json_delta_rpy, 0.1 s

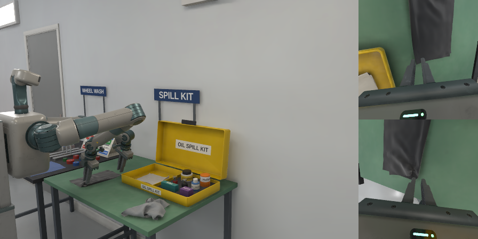R 392 19 53, 1 38 -93, 2 -93 -37, 18. L 648 24 55, 0 37 -93, -2 93 37, 18. Base. Camera -503 -1559 697, 73 66 -16, 67 -74 -1

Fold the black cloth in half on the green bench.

{"right": {"position": {"x": 2.9, "y": -1.9, "z": 2.5}, "rotation": {"roll": -0.6, "pitch": -0.7, "yaw": 2.1}, "grip": 0.16}, "left": {"position": {"x": -4.1, "y": 6.2, "z": 2.7}, "rotation": {"roll": -0.9, "pitch": -0.5, "yaw": 3.3}}}
